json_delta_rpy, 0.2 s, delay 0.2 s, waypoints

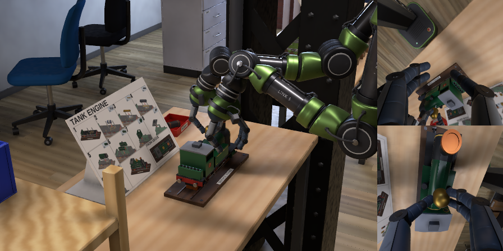R 615 40 1024, -13 -4 -99, -95 -27 14, 22, tips 0 -20 144, 12 20 146, -12 20 146. L 462 218 1082, -10 -10 -99, 72 68 -14, 38, tips 0 28 146, 12 -27 147, -12 -27 147. Base. Camera -82 1416 1756, 44 -79 -42, -88 -48 -2

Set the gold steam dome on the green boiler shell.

{"right": {"position": {"x": 0.0, "y": 0.0, "z": -8.0}, "grip": 0.06, "thumb": {"thumb_x": 0.0, "thumb_y": 13.8, "thumb_z": -4.9}, "index": {"index_x": 0.0, "index_y": -11.2, "index_z": -3.4}, "middle": {"middle_x": 0.0, "middle_y": -11.2, "middle_z": -3.4}}, "left": {"rotation": {"roll": 0.2, "pitch": -0.1, "yaw": 0.2}, "grip": 0.31, "thumb": {"thumb_x": 0.0, "thumb_y": -0.1, "thumb_z": 0.0}, "index": {"index_x": 0.0, "index_y": -0.6, "index_z": -0.1}, "middle": {"middle_x": 0.0, "middle_y": 0.4, "middle_z": -0.1}}, "base": {"forward": 0.5, "left": -0.1, "turn_left": 0.0}}
